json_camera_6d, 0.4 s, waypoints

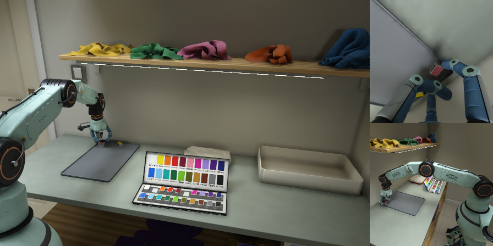R -450 102 1460, -3 86 51, -4 -51 86, 46, tips 0 28 102, 28 16 146, -28 16 146. Base. Camera 1476, 2 -93 -36
{"arm": {"position": [-0.450, 0.102, 1.460], "rotation": [-0.999, -0.007, -0.047, -0.037, -0.511, 0.859], "gripper": 0.046, "thumb": [0.000, 0.028, 0.102], "index": [0.028, 0.016, 0.146], "middle": [-0.028, 0.016, 0.146]}, "base": [0.000, 0.000, 0.000]}

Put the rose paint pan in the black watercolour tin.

{"arm": {"position": [-0.435, 0.104, 1.461], "rotation": [-0.999, -0.007, -0.047, -0.037, -0.512, 0.858], "gripper": 0.046, "thumb": [0.000, 0.028, 0.102], "index": [0.029, 0.016, 0.146], "middle": [-0.028, 0.016, 0.147]}, "base": [0.000, 0.000, 0.000]}
